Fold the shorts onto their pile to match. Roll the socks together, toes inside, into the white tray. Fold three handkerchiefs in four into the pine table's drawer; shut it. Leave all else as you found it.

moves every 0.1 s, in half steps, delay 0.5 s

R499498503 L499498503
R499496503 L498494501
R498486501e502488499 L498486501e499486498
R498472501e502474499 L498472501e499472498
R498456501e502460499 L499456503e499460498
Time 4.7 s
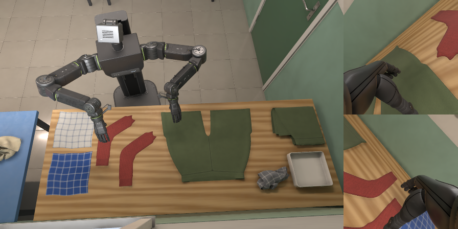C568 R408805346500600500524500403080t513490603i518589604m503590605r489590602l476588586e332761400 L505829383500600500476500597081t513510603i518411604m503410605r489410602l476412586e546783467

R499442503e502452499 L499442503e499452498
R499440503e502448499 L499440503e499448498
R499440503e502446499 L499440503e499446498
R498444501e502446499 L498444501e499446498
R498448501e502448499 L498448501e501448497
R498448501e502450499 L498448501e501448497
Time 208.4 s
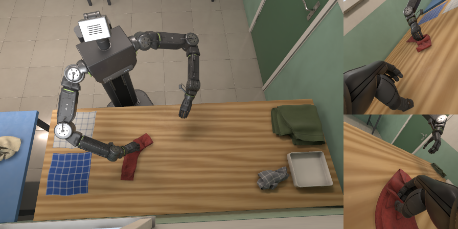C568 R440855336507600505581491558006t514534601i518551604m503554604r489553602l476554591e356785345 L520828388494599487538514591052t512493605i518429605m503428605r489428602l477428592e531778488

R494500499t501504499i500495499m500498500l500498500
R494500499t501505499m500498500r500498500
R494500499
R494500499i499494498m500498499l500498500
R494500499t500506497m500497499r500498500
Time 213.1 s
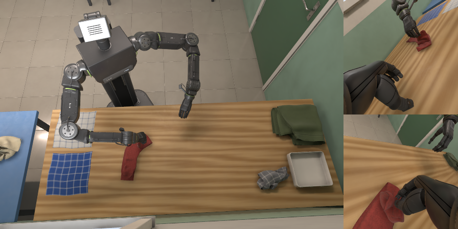C568 R451839345482598488582521554000t514536602i518548605m504547604r490543602l477545592e370773339 L520828388494599487538514591052t512493605i518429605m503428605r489428602l477428592e531778488

R522508517491500515500
R522512517489500516500
R522514517489500516500
R519518516488500515500
R517518513491500515500
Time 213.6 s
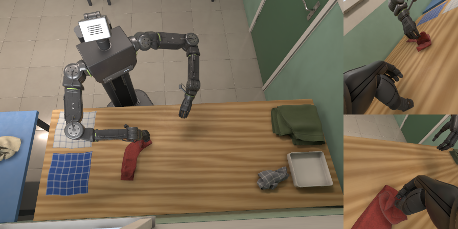C568 R456839348475595483580530552000t514536602i518548605m504547604r490543602l477545592e377772339 L520828388494599487538514591052t512493605i518429605m503428605r489428602l477428592e531778488

R515520512491500515500
R514522510489500516500
R512520512490500514500
R510516508490500511500
hold
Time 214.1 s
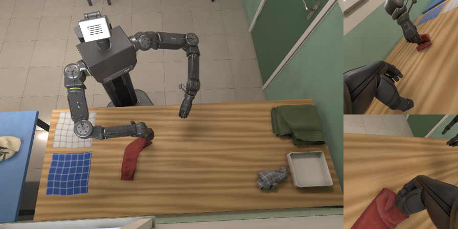C568 R460842351464590476575543550000t514536602i518548605m504547604r490543602l477545592e389772341 L520828388494599487538514591052t512493605i518429605m503428605r489428602l477428592e531778488

hold
hold
hold
R500500504500500500500
R504502507499500503500
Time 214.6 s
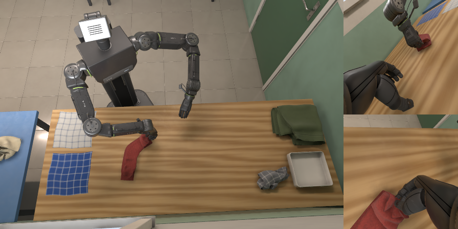C568 R463846353454584470570555546000t514536602i518548605m504547604r490543602l477545592e398773344 L520828388494599487538514591052t512493605i518429605m503428605r489428602l477428592e531778488

R511504510
R514504510498500504500e526500512
R514504510498500504500e526498512
R511504510496500505500
R511504510
R512504512496500505500t501509497
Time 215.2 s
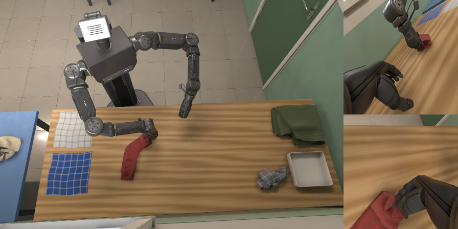C568 R464846354453583469569556545000t514536602i518548605m504547604r490543602l477545592e400774345 L520828388494599487538514591052t512493605i518429605m503428605r489428602l477428592e531778488

R511504510
R510504508498500504500
Rm500498500l500499500
Rr500499500
Ri499491497
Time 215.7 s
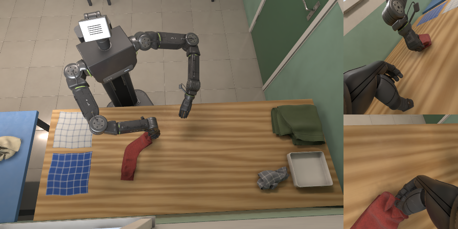C568 R467848356450580468567559544000t514536603i518548605m504547604r490543602l477545592e405774347 L520828388494599487538514591052t512493605i518429605m503428605r489428602l477428592e531778488

Rt501509496m500498499
hold
Rt501510496m500498499
Ri500491497
R496498500502500496500
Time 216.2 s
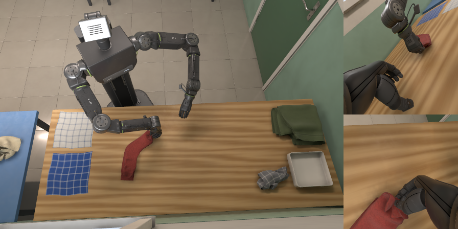C568 R469848357448579466566562543000t513536603i517548605m504546604r490542602l477544592e408774349 L520828388494599487538514591052t512493605i518429605m503428605r489428602l477428592e531778488

R492496498505500490500
R490494495510500482500m500498499
R486494492514500477500
R483494492516500473500l500499500
R482496490520500471500
R482496490521500469500
R481500488521500469500
R479502489521500469500
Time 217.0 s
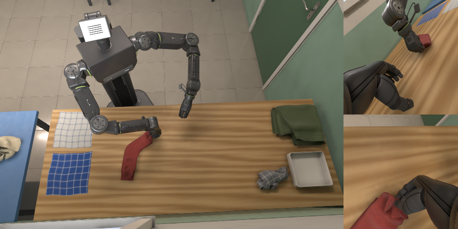C568 R468848357454583469570556545000t514536603i518548606m504546604r490542602l477544592e405774348 L520828388494599487538514591052t512493605i518429605m503428605r489428602l477428592e531778488

R479502489521500469500e434518492
R479504489519500470500
R480506491519500470500
R483508492519500470500r500499500
R483510492519500470500
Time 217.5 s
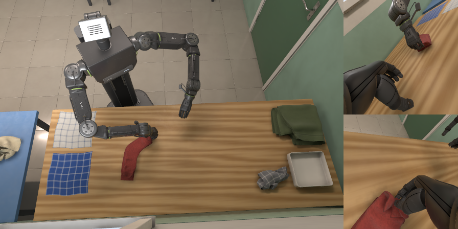C568 R466848355475595483580530552000t514536603i518548606m504546604r490542602l477543591e388778342 L520828388494599487538514591052t512493605i518429605m503428605r489428602l477428592e531778488

R485512491518500472500
R486512492516500476500
R490508495513500483500
hold
R494500499
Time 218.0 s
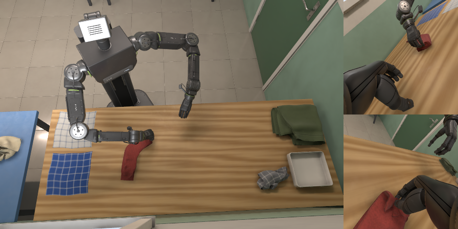C568 R463849353495600496583507555000t514536603i518548606m504546604r490542602l477543591e378782342 L520828388494599487538514591052t512493605i518429605m503428605r489428602l477428592e531778488

hold
hold
hold
R494502499505500490500
R491506496510500482500
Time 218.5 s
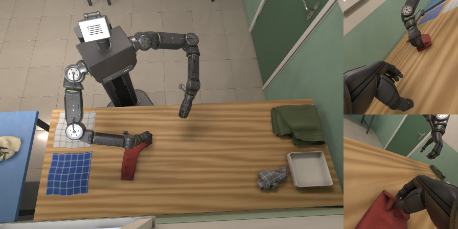C568 R462851352508600506583490555000t514537603i518548606m504546604r490541602l477543591e370788344 L520828388494599487538514591052t512493605i518429605m503428605r489428602l477428592e531778488

R490508495513502475500
R490508495516502476500
R493504497513500480500t500506498i499493497m500499500r499502500l500502500
R496502500509500485500t499498501i500498499m500502501r499506500l500506500
R499498503505500490500t499492502i500502500m500505501r500510500l500507500
R503498505505500492500m500504501r500507500l500506500
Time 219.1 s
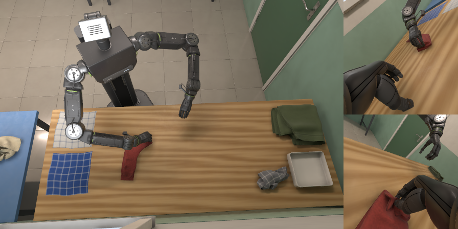C568 R461852352512599508582485555000t514537603i518548606m504546604r490541602l477543591e368790345 L520828388494599487538514591052t512493605i518429605m503428605r489428602l477428592e531778488

R505496504503500493500t499488501i500507500m500507501r500508500l500508500
R506496506504500495500t500496500i500502500m500501500r500502500l500504500
R504496507504500495500t500493500i500506500m500506500r500506500l500508500
R504496507504500495500t500498500i500501500m500501500r500502500l500502500
R506496506t500493500i500506500m500507500r500507500l500507500
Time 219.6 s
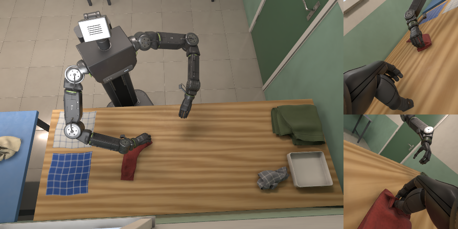C568 R461852351526595517580469552001t513535604i518548605m504548605r489546602l477547591e365795349 L520828388494599487538514591052t512493605i518429605m503428605r489428602l477428592e531778488

R507496507499500498500t500499500i500501500m500501500r500501500l500501500
R509498506496500505500t500494500i500506500m500506500r500506500l500506500
R507498507494500509500t500499500i500501500m500501500r500501500l500501500
R509498506493500511500t500493500i500507500m500507500r500507500l500507500e518478484
R508498509491500512500t500498500i500501500m500501500r500501500l500501500e518476484
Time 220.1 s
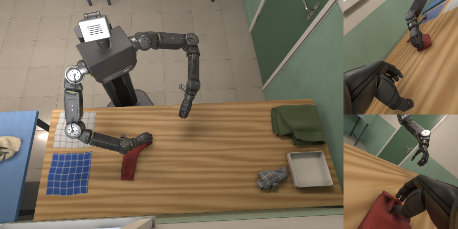C568 R462852353530593520578464551018t512524605i518555606m504554606r489555602l477557592e365797350 L520828388494599487538514591052t512493605i518429605m503428605r489428602l477428592e531778488

R509498506491500512500t500492500i500506500m500506500r500506500l500506500
R506500506490500514500t500496500i500501500m500501500r500501500l500501500
R506500506488500519500t501491500i500506500m500506500r500506500l500506500
R504502507484500524500t501493499
R504502507481500530500t501493499
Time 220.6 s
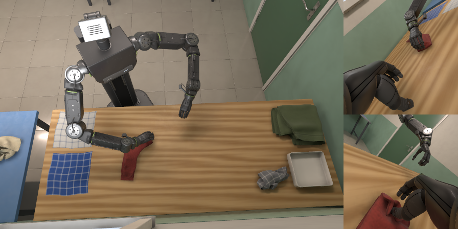C568 R464852354526595517579469552027t512519605i518559606m504559606r489560602l477561592e367795349 L520828388494599487538514591052t512493605i518429605m503428605r489428602l477428592e531778488

R503506505479500534500
R504508502477500535500t500501501
R504508502478500533500t499503501
R504508502480500529500
R502506503484500524500t500503500e546476498
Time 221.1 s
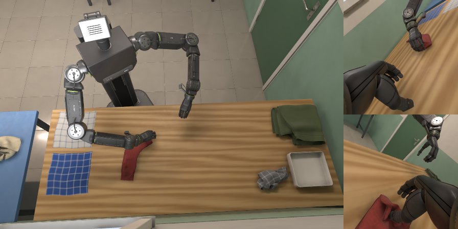C568 R465852355512599508583485554045t513509604i518567606m504567606r489567602l477569592e373789345 L520828388494599487538514591052t512493605i518429605m503428605r489428602l477428592e531778488

hold
Rt500501500
hold
R497500499498500501500
hold
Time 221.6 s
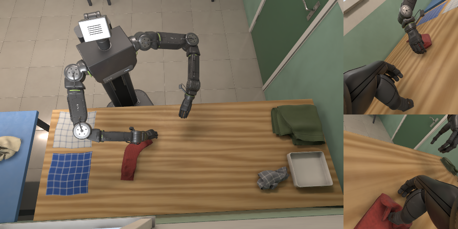C568 R466854355490599494583511555045t513509605i518567606m504568606r489568602l477569592e382784343 L520828388494599487538514591052t512493605i518429605m503428605r489428602l477428592e531778488

hold
Ri499500499
R496502500t500502500i499499500m500499500r500496500l500496500
Rt500507499i499496499m500497499r500494500l500494500
R494502499498500501500t501512498i500494499m500496499
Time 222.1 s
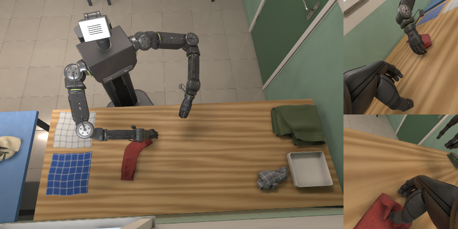C568 R466854355484598490582519554044t513511605i518568606m504567606r489568602l477569592e385781343 L520828388494599487538514591052t512493605i518429605m503428605r489428602l477428592e531778488

R494502499498500504500t501515498i500491499m500495499r500496500l500496500
R494502499496500505500t500510499i500494500m500496500r500496500l500497500
R494500499496500505500t500509499i500494500m500495500r500496500l500496500
R492500498496500505500t500504499i500496500m500495500r500495500l500495500
R492500498495500508500t499493502i500501501m500499501r500501500l500501500
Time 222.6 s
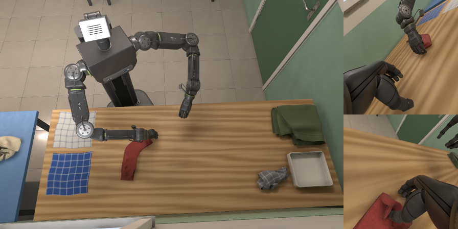C568 R466854355484598489582520554039t513514604i517566605m504566605r489564602l477565592e385781343 L520828388494599487538514591052t512493605i518429605m503428605r489428602l477428592e531778488

R492500498495500508500t499493502r500499500l500499500
R494500499494500509500t500499501i500500501m500501500r500497500l500497500
R493502497495500510500t501509498i500496499m500498499r500495500l500495500
R493504497493500511500t501515496i500493499m500496499
R492504498491500512500t501510498i500495499r500498500l500498500
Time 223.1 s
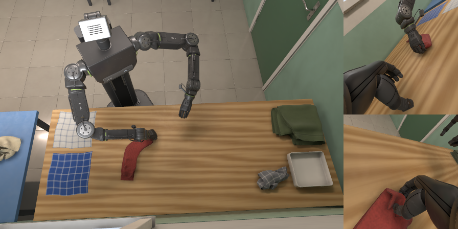C568 R464855354480597486581524553018t513527603i517557605m504558605r489558602l477559592e386780343 L520828388494599487538514591052t512493605i518429605m503428605r489428602l477428592e531778488

R492502498489500516500t501508498i500496499m500497500r500498500l500498500
R492500498489500516500t500505498i500496499m500498500r500497500l500497500
R494500499488500519500t500505498m500498500
R494500499491500515500m500498500r500498500l501498500
Ri500497499
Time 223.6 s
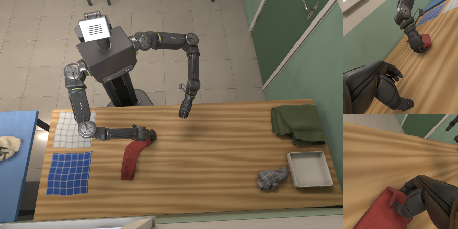C568 R464855353473594482579533552008t513534602i517552604m504556604r489554602l476556592e389779343 L520828388494599487538514591052t512493605i518429605m503428605r489428602l477428592e531778488

R497500499496500505500t500504499r500498500l500499500
Ri500496499l500499500
Rm500499500l500499500
Rl500499500
Rl500499500
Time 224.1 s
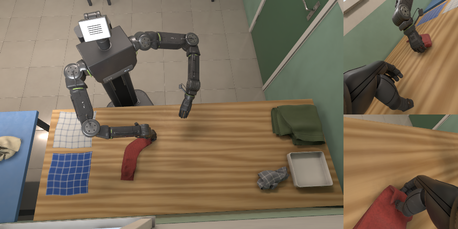C568 R462855353462589475575545549002t514537601i517550604m504552604r489551602l477553592e394777344 L520828388494599487538514591052t512493605i518429605m503428605r489428602l477428592e531778488

Rt500505498i500496499r500499500
Rl500499500
Rm500499500
hold
Ri500495499
hold
Rr500499500
Rt500506498m500499500l500499500
hold
Rm500498500
R496494500502500496500i499495498
R494486499505500492500r500499500l500499500
R491480496507500489500t501507498
R490476495509500485500
R487476494512500481500
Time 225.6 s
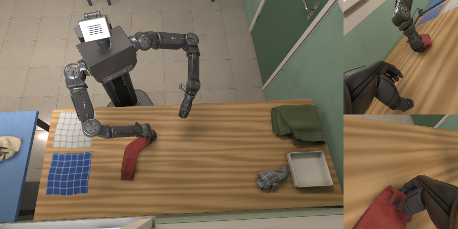C568 R462855353461589475574546549001t514537602i518550604m504551604r489548603l477549592e395777344 L520828388494599487538514591052t512493605i518429605m503428605r489428602l477428592e531778488

R487476494516500476500i500493498
R483476492520500471500m500498499r500499500
R482478490521500469500e436506492
R480480491518500472500m500497499l500499500
R486484492514500477500
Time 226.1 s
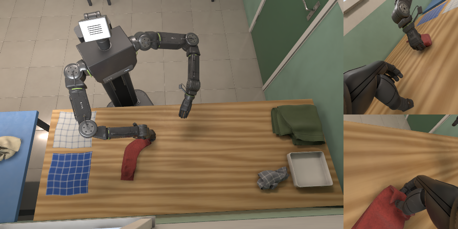C568 R462852352468592478577539550001t513537602i517551605m504551604r489547603l477548592e391777342 L520828388494599487538514591052t512493605i518429605m503428605r489428602l477428592e531778488

R491490496509500485500
R494494499
Rt501507497
hold
hold
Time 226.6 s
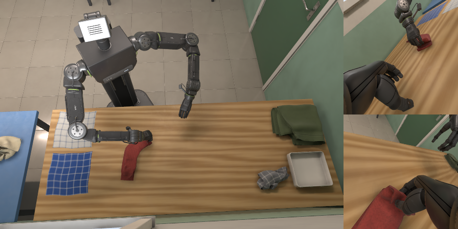C568 R459848351487599491582516554000t514537602i518550605m504550604r489546603l477548592e378777340 L520828388494599487538514591052t512493605i518429605m503428605r489428602l477428592e531778488

R494500499504500495500
R491498496509500488500
R486498492513500480500
R483496492516500476500
R482498490518500472500
R480500491519500470500
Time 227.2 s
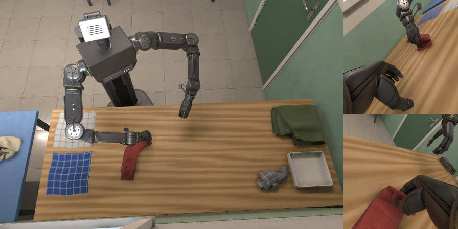C568 R459847350492599494583510555000t514538602i518551605m504550604r489546603l477548592e374778340 L520828388494599487538514591052t512493605i518429605m503428605r489428602l477428592e531778488

R479500489521500466500
R479500489521500466500
R478502488521500466500
R478506488521500466500
R478512488521502466500
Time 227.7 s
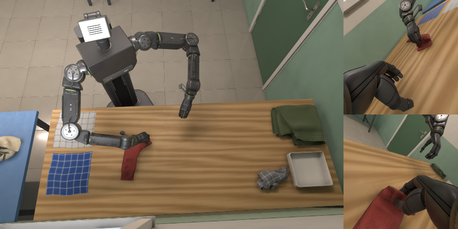C568 R457846349507600505583492555000t514538602i518551605m504550604r489546603l477547592e367782342 L520828388494599487538514591052t512493605i518429605m503428605r489428602l477428592e531778488

R477518489522500467500
R477520489521500469500
R479518489519500470500
R482518490516502473500e508532521
R483516492514502477500
